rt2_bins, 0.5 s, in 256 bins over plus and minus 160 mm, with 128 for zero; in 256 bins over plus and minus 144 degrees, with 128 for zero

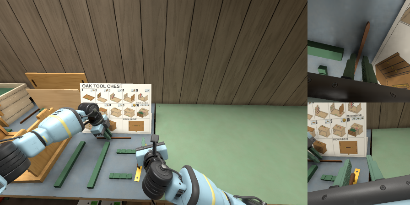R 477 38 138, 91 19 -36, 24 -97 10, 36. L 580 278 19, 2 -27 -96, 100 3 1, 16. Base. Head 2 36. Camera 138 3 589, 81 3 -59, 4 -100 0

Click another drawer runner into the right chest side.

0 128 128 128 128 128 128 172 128 128 133 128 128 128 255 128 128 128 128 128
